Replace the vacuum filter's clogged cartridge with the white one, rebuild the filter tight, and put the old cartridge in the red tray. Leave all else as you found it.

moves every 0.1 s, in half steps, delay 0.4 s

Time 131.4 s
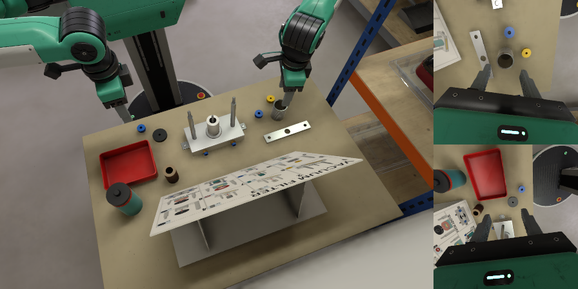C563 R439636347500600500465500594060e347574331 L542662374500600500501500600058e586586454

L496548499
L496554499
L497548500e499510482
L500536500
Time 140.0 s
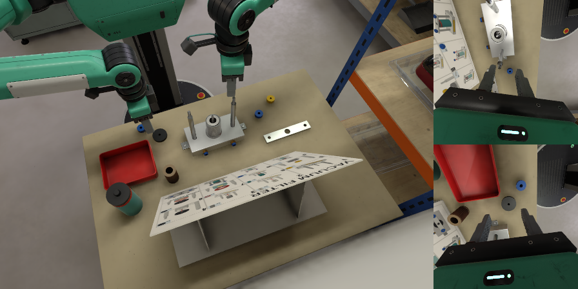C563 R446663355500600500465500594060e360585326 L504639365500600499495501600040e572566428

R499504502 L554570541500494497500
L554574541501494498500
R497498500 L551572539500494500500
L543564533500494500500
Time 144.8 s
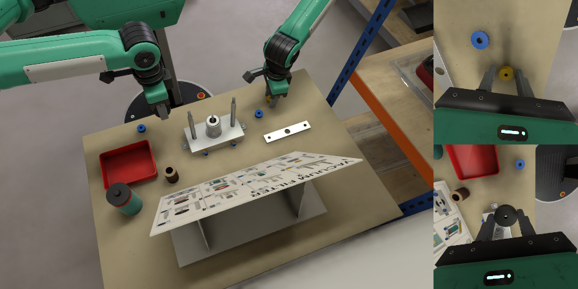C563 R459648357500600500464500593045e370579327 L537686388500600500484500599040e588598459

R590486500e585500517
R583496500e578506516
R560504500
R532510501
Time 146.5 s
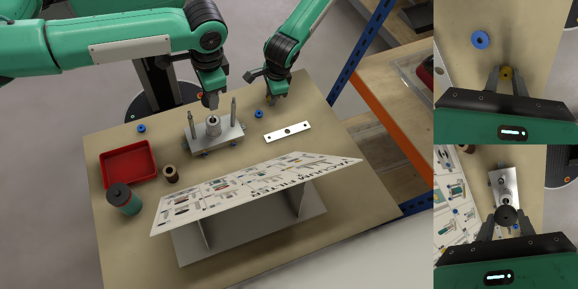C563 R490640356500600500465500594045e400575333 L536686388500600500483500599026e588598459

R499538502
R497534500
R497528500
R498522503
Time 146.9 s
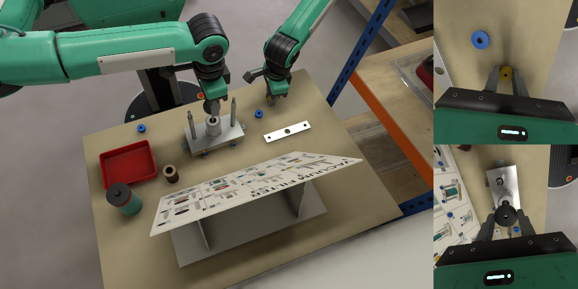C563 R491647356500600500465500594045e401579332 L536686388500600500483500599026e588598459

R498514503
R497508500
hold
hold
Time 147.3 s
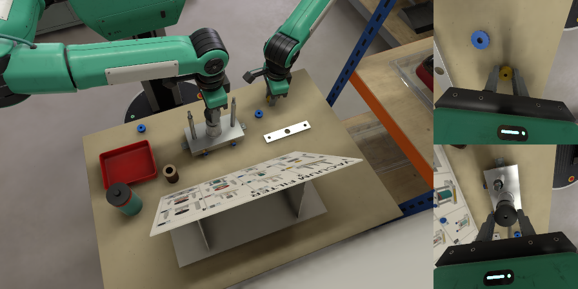C563 R491655356500600500465500594045e402583331 L536686388500600500483500599026e588598459

hold
R498512503
R498524503
R497522500
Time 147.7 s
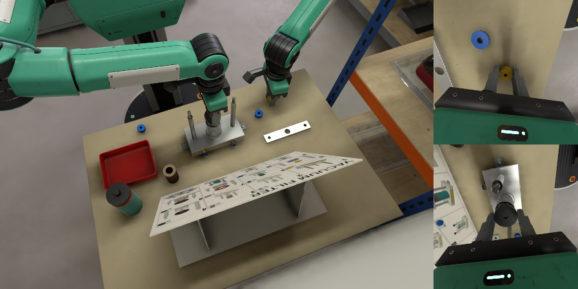C563 R491658356500600500465500594045e402584331 L536686388500600500483500599026e588598459

R497512500500500500500
R497512500
hold
hold
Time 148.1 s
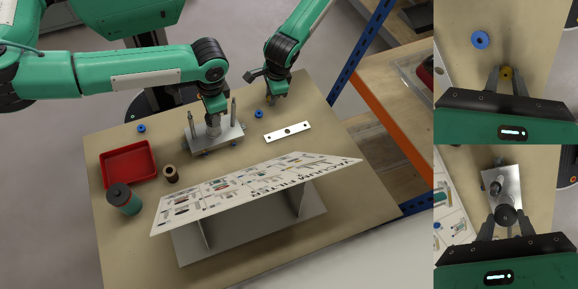C563 R491660356500600500465500594045e403586331 L536686388500600500483500599026e588598459

R499500502500500500515
hold
R497498500
hold
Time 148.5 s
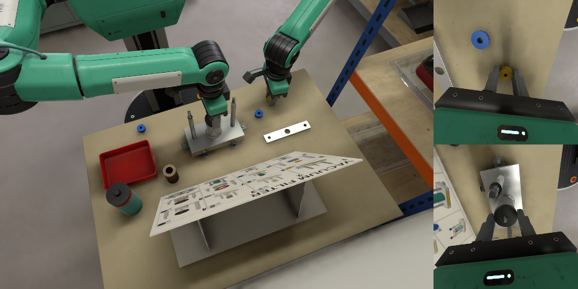C563 R491662356500600500465500594045e403587331 L536686388500600500483500599026e588598459

R497494500
R497478500
R496458499500502500500 L499494502
R489436494500506500500e488464503 L497478500500502500500
R482422487500512500514e478454503 L491458498
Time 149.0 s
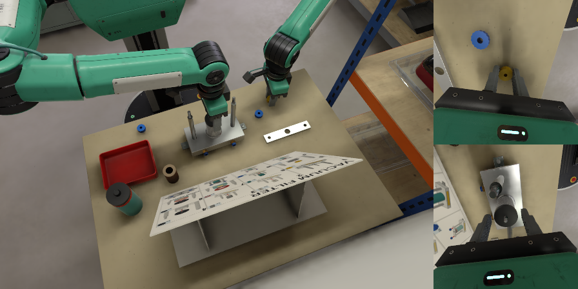C563 R491662356500600501465500594060e403587331 L536686388500600500483500599026e588598459

R473414477498518499500 L480438490500502500500
R463418469500524500500 L469426479500504500500
R453444459500530500500 L457418470500506500500e493462457
R446468449500536500500 L448414466500506500500e490456447
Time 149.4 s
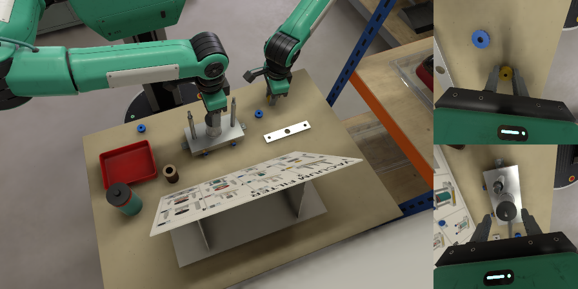C563 R490654356500600501467499594060e401583331 L537685388500600500483500599026e588598459

R436486439500544500500 L447410465500506500500e485454444
R429496431500550500500 L447410465500508500500e484454445
R426502429500552500500 L447410465500508500500e481452446
R425506430500552500500 L447412465502506501500e476452442
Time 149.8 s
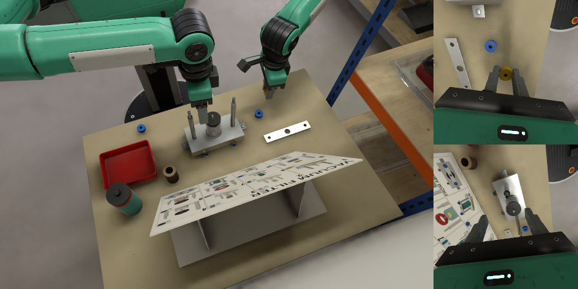C563 R483639349500600500484500599074e392573331 L531670384500600500486500599026e587592455

R425510430500552500500 L445422463502506501500
R426510429500552500500 L440436460500508500500
R424512428499552502500 L429458451500510500500
R424512428499552502500 L419480444500510500500
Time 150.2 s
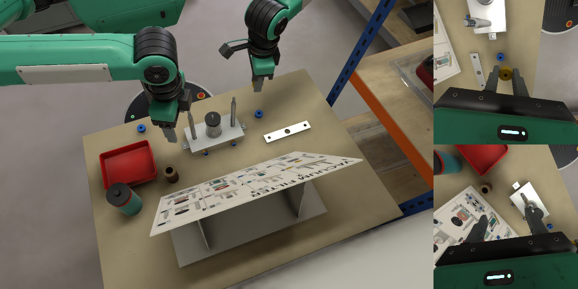C563 R469638335500600500519500598074e376572329 L520651376500600500491501600026e583582443

R426514429500552500500 L419504444500510500500e450486407
R428514433500550500500 L430520450497510500500e452492421
R441514445500542500500 L449534464497508500500e466508439
R456514459499530502500 L469540479e480518457
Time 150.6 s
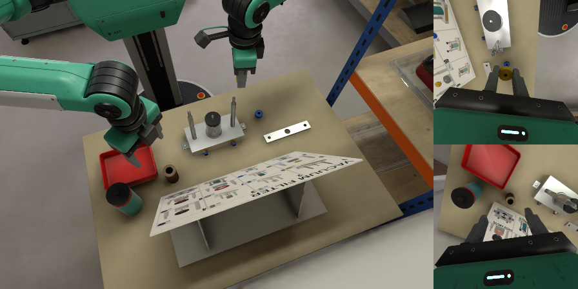C563 R453640319500600500555500583074e360574329 L507638367500600500497500600026e576573429

R475514476499518502500 L486538492499502502500
R487512488497510500500 L495530496
L499516502
R499500502500500500500
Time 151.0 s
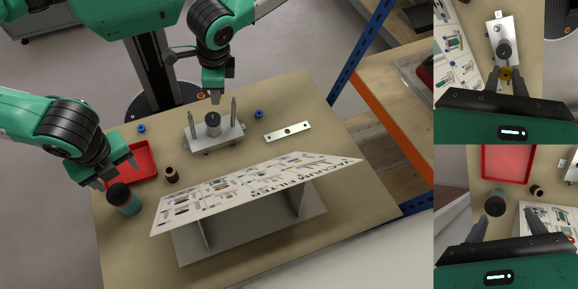C563 R438644305501600501581499558074e348576330 L492641357500600500504500600026e566571412

hold
hold
hold
hold
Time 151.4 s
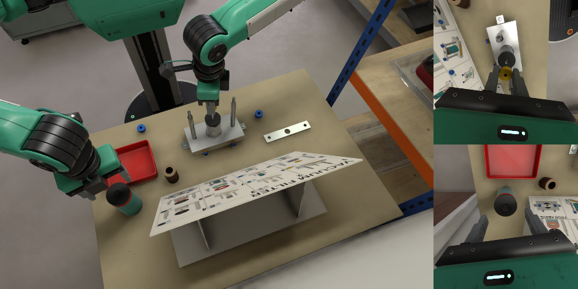C563 R434646301500600500586500550074e346578330 L490648355500600500505500600026e564574409

L500500503
R502496504
hold
R500498503 L500498503
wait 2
R499514502 L499508502500490500500
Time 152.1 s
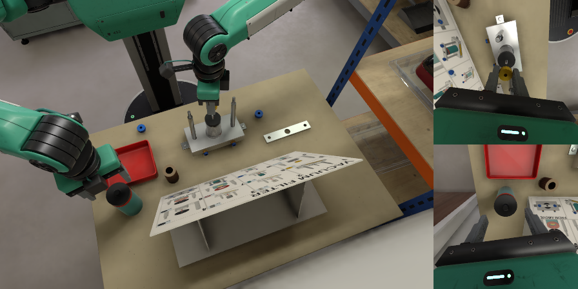C563 R435646301500600500586500551074e346578330 L490648355500600500505500600026e565574409

R499532502 L498520503500480500500
R497550500e508522493 L498532503500474500500
R497558500e508522493 L499536502500470500500
R499558502 L499530502500474500500
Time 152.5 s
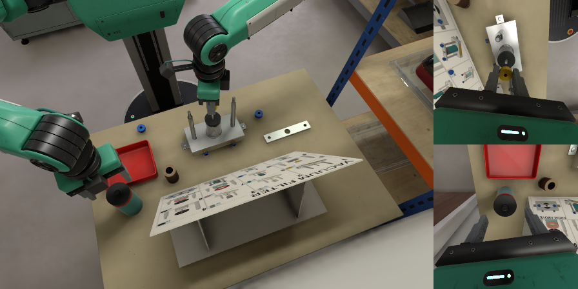C563 R435646301500600500586500551074e346578330 L490648355500600500504500600026e565574409

R500556503 L499522502500478500500
R498548503 L500516503498484499500
R498536503 L500508503498492499500
R499522502 L500502503500496500500
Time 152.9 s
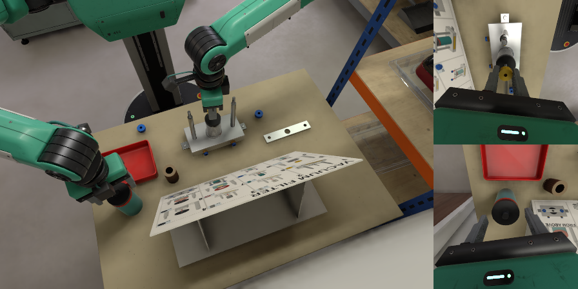C563 R434658301500600501586500551074e347581329 L490655356500600500484500599026e564577408

R499514502 L499500502
hold
hold
hold
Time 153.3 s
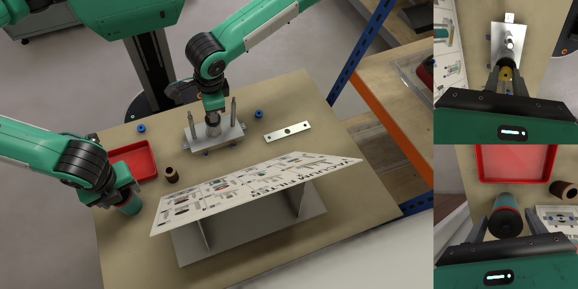C563 R434667301500600501586500551074e348586328 L490658356500600500475500597026e564578407

hold
L500502503
L500508503
L500508503
L499504502500504500500
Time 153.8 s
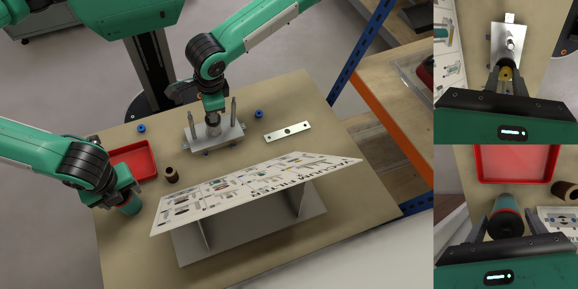C563 R434669301500600500586500551074e348587328 L490659356500600500474500597026e564578406

R500498503 L500502503500524500500
L500502503500548500500
L500502503500578500500e501508498
L502502504500602500500
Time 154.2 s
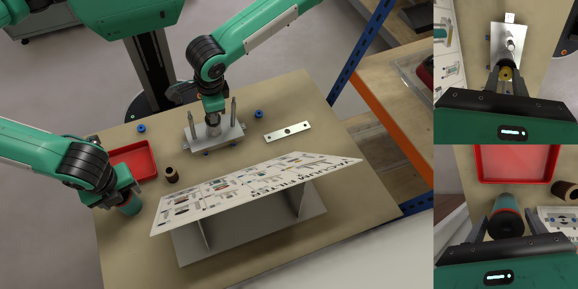C563 R434669301500600500586500551074e348587328 L490660356500600500475500597026e564579406

L502502504501612498500
L502502504501614498500e501510498
L502502504501616498500
L502502504501614498500
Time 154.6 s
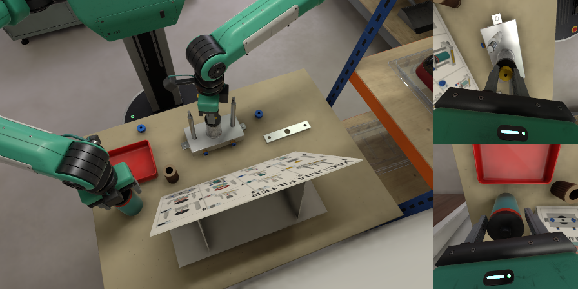C563 R434669301500600500586500551074e348587328 L490660356500600500518500598026e564580406

L503502502501614498500
L503502502500614497500e501508498
L503502502500616497500
L503502502501616498500
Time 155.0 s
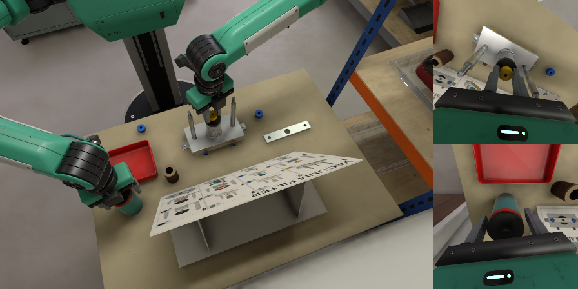C563 R434669301500600500586500551074e348588328 L490660356500600500586500552026e565582407

L504502501501614498500e501508498
L504502501500614497500
L504502501500614497500
L503500500500616497500
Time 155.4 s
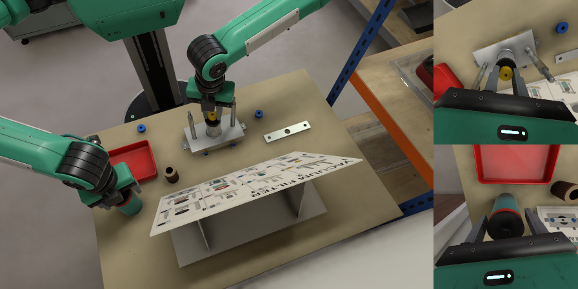C563 R434669301500600500586500551074e348588328 L490660356500600500596500471026e566584407

L503500500500616497500e500506497
L503500500500614497500
L503500500500616497500
R502498501500500500460 L501500498498614499500e500506497
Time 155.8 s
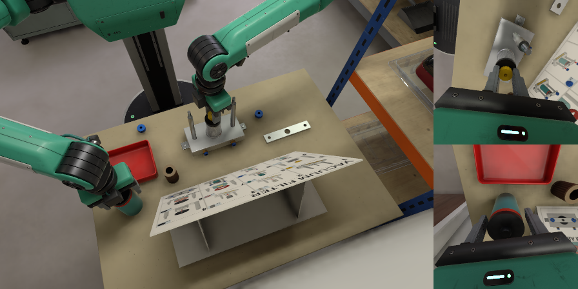C563 R434669301500600500586500551074e348588328 L490660356500600500542500409026e566586407

R502498501500500500460 L500500500500616500500
R500498503500500500460 L500500500498614499500
R499500502500500500490 L500500500498614499500
R499500502500500500490 L500500500501614498500e498504496
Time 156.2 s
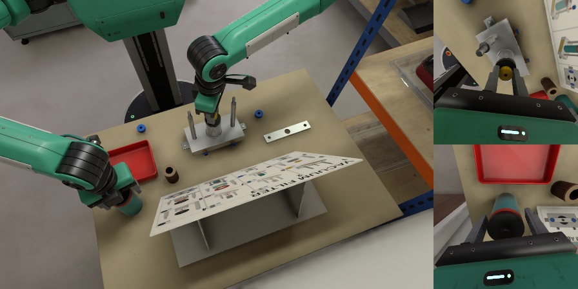C563 R434669301500600500586500551073e348588328 L490660356500600500460500408026e567588407

R499500502499500502490 L499500502501614498500
L499500502500614497500
L500500503500612497500e500506497
L500500503500604497500
